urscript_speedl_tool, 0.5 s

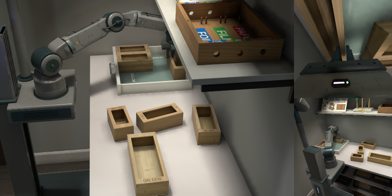R 134 1006 2038, -4 95 30, -99 0 -13, 18. Base. Camera 1081, 0 54 84, 100 0 0

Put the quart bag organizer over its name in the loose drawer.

speedl(in_tool([-0.009, 0.000, -0.041, 0.00, 0.00, -0.01]), a=5)
rq_move(190)
set_base([0.000, 0.000, 0.000])
